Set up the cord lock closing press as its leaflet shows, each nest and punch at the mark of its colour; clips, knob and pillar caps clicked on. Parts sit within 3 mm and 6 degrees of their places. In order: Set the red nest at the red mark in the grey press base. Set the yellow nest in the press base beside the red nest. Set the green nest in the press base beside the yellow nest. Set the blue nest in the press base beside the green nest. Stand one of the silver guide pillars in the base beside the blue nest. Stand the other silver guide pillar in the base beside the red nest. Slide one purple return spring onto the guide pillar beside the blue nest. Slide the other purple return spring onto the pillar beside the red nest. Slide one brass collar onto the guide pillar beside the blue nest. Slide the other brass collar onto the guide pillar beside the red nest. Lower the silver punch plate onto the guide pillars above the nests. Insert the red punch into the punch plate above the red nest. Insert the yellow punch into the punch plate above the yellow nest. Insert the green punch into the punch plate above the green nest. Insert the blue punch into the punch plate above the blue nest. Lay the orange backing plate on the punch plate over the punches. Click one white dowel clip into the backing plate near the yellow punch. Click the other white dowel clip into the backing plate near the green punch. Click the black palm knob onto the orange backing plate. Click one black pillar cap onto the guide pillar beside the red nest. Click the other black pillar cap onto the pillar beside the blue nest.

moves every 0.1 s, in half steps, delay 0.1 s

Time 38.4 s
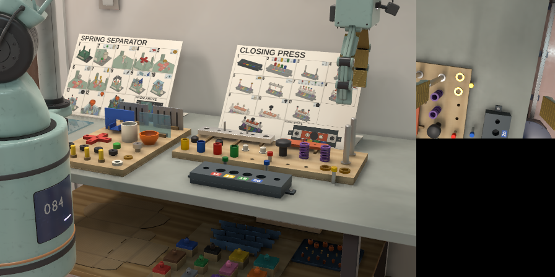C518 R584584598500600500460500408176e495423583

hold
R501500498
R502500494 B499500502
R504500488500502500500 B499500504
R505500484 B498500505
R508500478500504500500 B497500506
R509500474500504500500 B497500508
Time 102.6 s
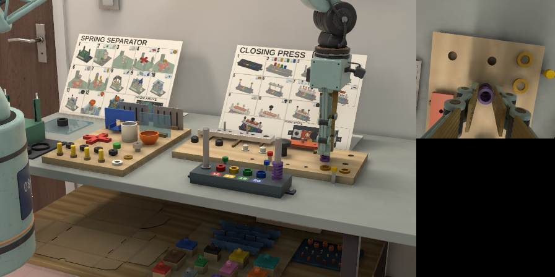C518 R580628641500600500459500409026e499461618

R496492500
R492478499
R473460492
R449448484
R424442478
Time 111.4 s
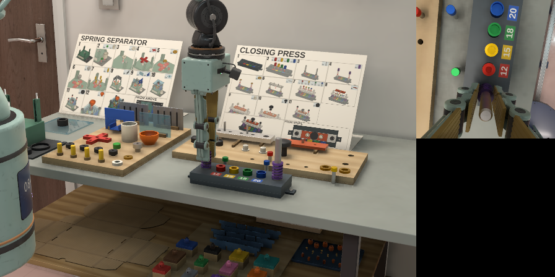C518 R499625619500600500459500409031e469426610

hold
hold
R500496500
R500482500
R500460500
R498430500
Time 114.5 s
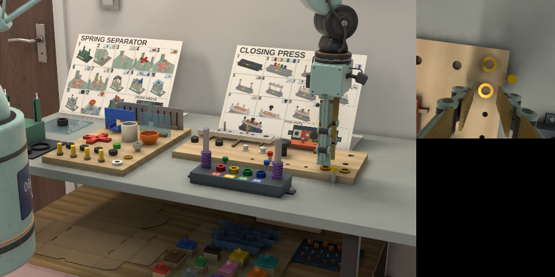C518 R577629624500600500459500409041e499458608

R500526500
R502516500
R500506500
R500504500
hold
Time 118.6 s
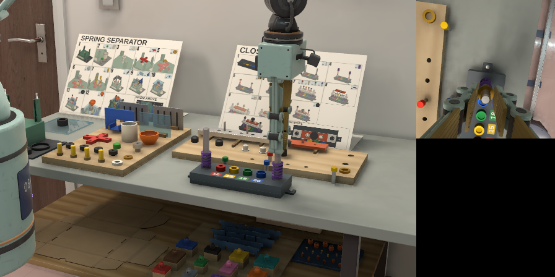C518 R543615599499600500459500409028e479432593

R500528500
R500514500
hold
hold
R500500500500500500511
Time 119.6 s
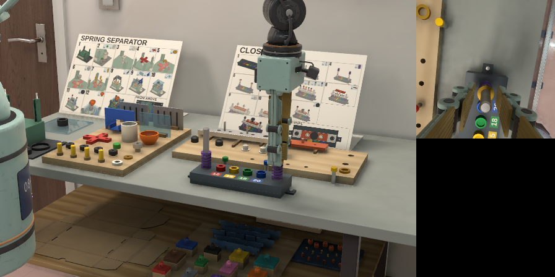C518 R543620599500600500459500409039e482434593

R500464500
R500436500
R504416502
R523412510500498500500
R546430521500494500503
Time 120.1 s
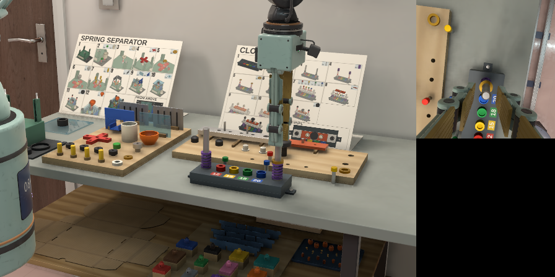C518 R544603600501600500460501408039e472425592

R571472531498490502500
R587510538498486502500
R594542543500482502500
R591554541502482500500
R587560538502482496500
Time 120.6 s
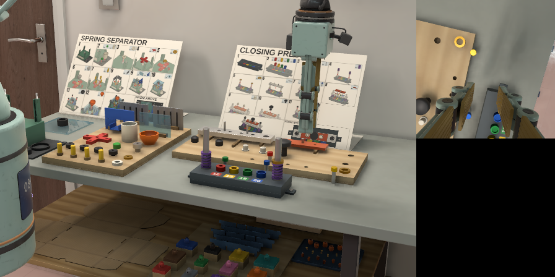C518 R566605609498600500472499404042e484437598

R583566538502482496500
R577570536502486496500
R573574533502488496500
R558568526502492494500
R544560519502494494500
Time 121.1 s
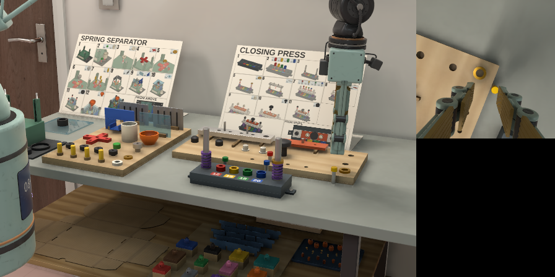C518 R585622618498600500483499401042e500458603

R525544512
R512532505
R504516502
hold
hold
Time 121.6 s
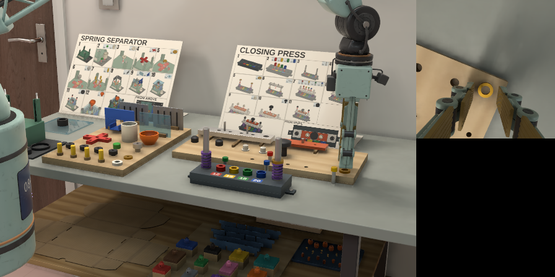C518 R588629619500600500485500401042e503464605

hold
R500512500
R500524500
R500526500
R500518500
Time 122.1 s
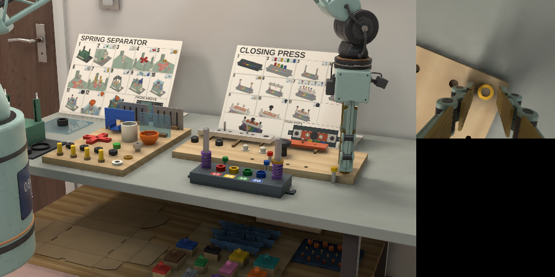C518 R588632619500600500485500401042e505466605

R500508500
hold
hold
R500500500500500500477
hold
hold
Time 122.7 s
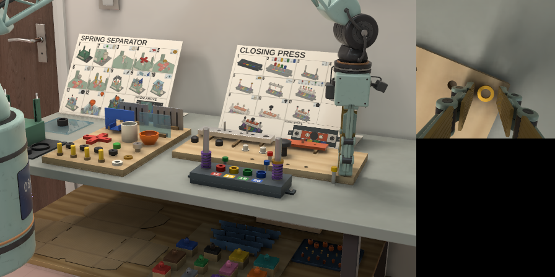C518 R588633619500600500485500401042e505466605

hold
hold
hold
R500496500
R500484500
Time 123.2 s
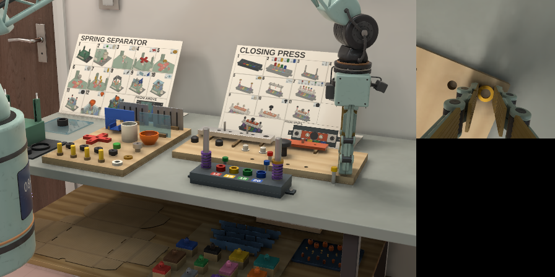C518 R588633619500600500485500401027e505466605

R496466500
R476450500
R452440500500502500500
R428440499498504500500
R414446499498506502500
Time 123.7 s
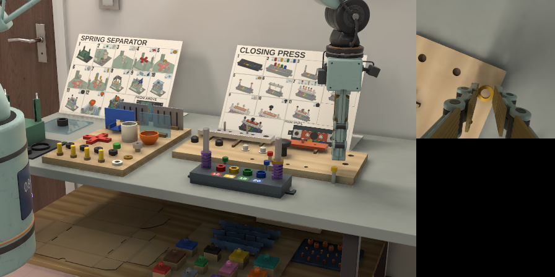C518 R579621619502600500483501401027e496452604

R404456499498508504500
R400458500500508506500
R398462500500510506500
R398466500500510506500
R400468500498510506500
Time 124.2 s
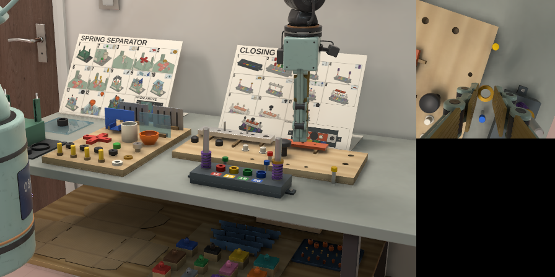C518 R553610619503600500475501403027e479433604

R398470498498510506500
R396470498500512506500
R396474500500512506500
R396476500500510506500
R398478500498510506500
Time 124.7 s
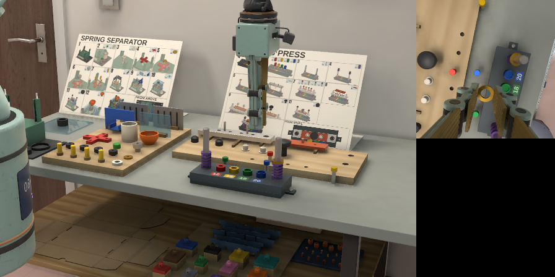C518 R526603619502600500466501406027e462419604

R396482498498508506500
R402488499500508504500
R416496500500506504500
R432502499
R456510499
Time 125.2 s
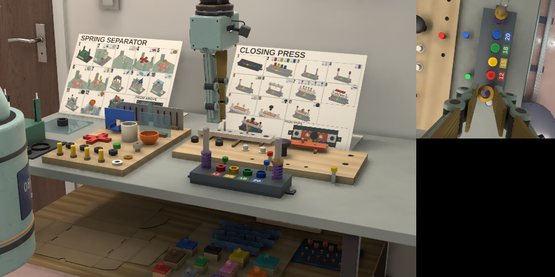C518 R502600619502600500460501408027e449410604

R476514500500502504500
R492510501
hold
hold
R500506500
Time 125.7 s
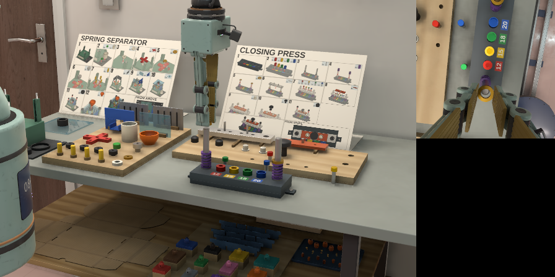C518 R499602619500600500459500409027e449411604

R500512500
R500516500
R500516500
R500520500
R500524500
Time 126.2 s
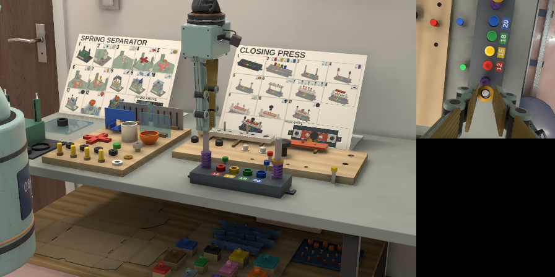C518 R499606619500600500459500409027e453413605

R500534500
R500540500
R500544500
R500542500
R502536502
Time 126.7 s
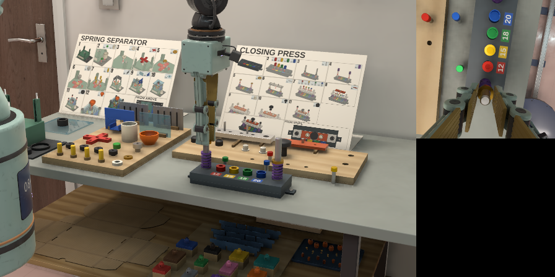C518 R499616619500600500459500409027e462420608

R500528500
R500514500
R498504500
hold
hold
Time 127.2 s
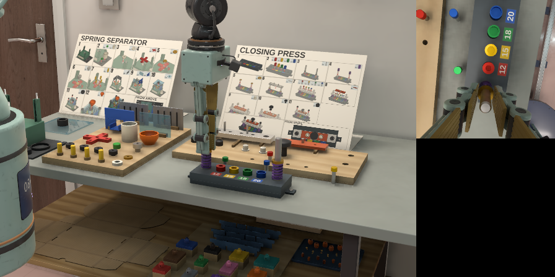C518 R499620619500600500459500409027e465423609

R500500500500500500512
hold
hold
hold
R500498500
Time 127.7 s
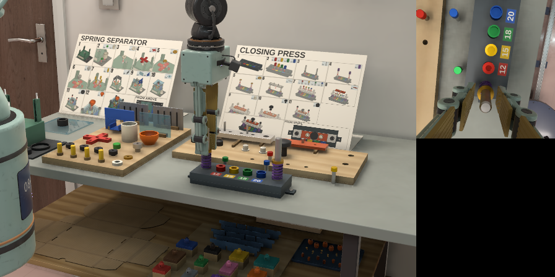C518 R499620619500600500459500409039e465423609

R500484500
R500466500
R500438500
R500418500
R500414506
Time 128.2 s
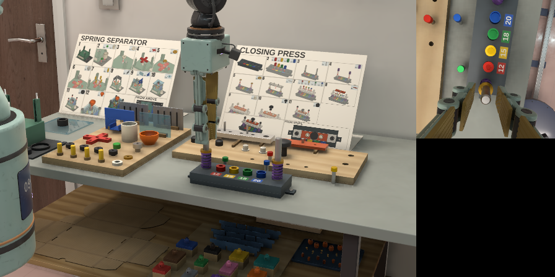C518 R499608619501600500459500409039e455414606

R505426518
R518456549
R526484578498500502519
R534510600
R534520604
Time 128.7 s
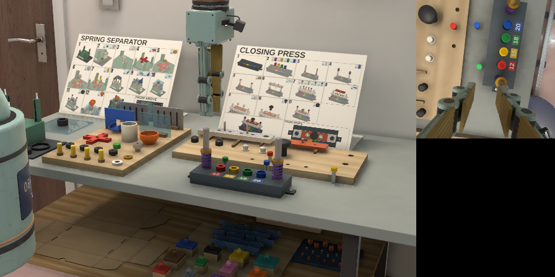C518 R504598633500600499459499409039e448412613

R532526602
R532530602504498500500
R532534600
R534538600
R531542598
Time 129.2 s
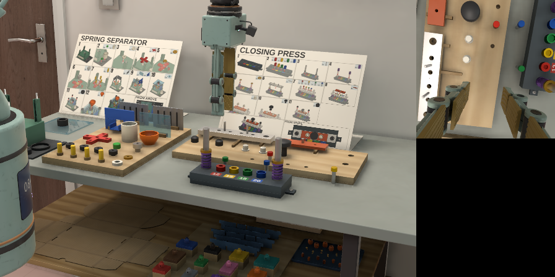C518 R512606660499600498460498408058e456423630

R531544596
R529546592
R527548588
R524548572
R518544555
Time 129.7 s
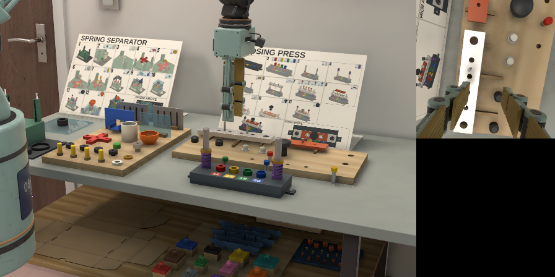C518 R519617683499600498460497408058e464436646

R511534533
R505526518
R502514506
hold
hold
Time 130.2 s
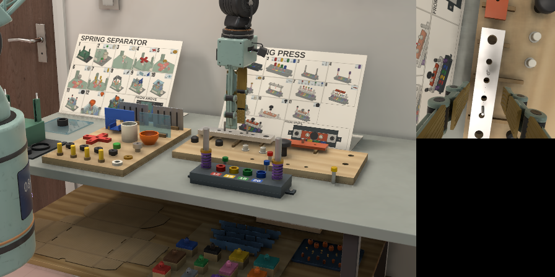C518 R521623687499600499460499408058e467441650

hold
R502514500
R502526500
R502534500
R500530500
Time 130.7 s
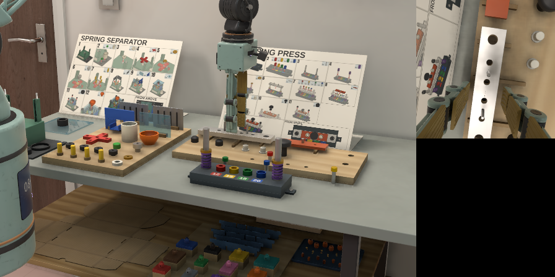C518 R521628687499600500460499408058e469444651

R500524500
R500518500
hold
hold
R500500500500500498476
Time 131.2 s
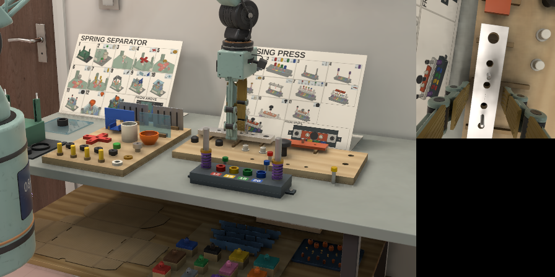C518 R521631687500600500460500408058e471446652

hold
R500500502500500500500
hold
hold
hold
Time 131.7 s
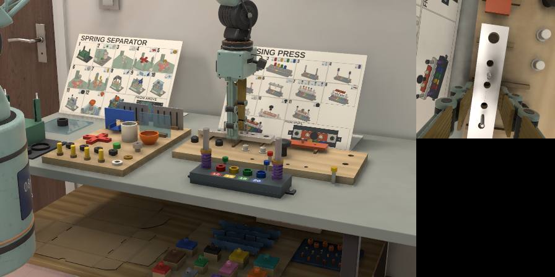C518 R521631687500600500460500408043e470446652

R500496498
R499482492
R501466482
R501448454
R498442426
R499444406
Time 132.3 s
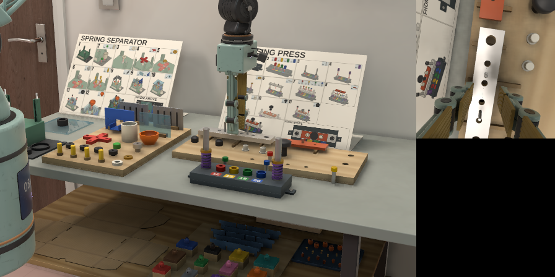C518 R521624681501600500460500408045e467438644

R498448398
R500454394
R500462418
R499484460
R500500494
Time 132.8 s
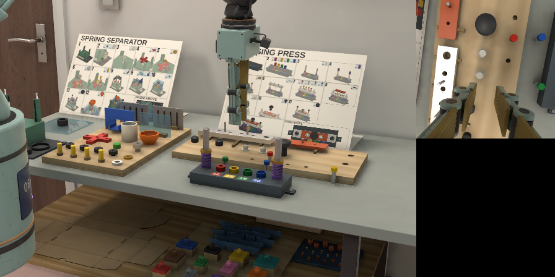C518 R521611657501600502460502408034e463427628

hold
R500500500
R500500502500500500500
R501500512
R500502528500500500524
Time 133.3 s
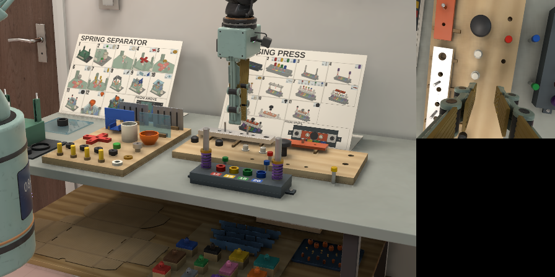C518 R521611657500600500460501408034e464428629

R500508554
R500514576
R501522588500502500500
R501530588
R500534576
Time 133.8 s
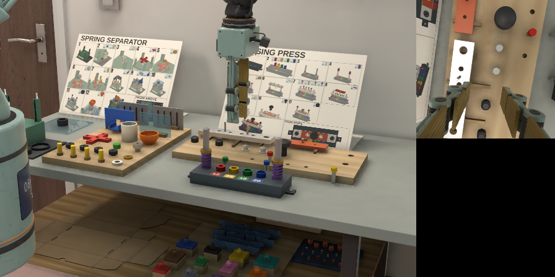C518 R521615675500600499459499409058e464434642

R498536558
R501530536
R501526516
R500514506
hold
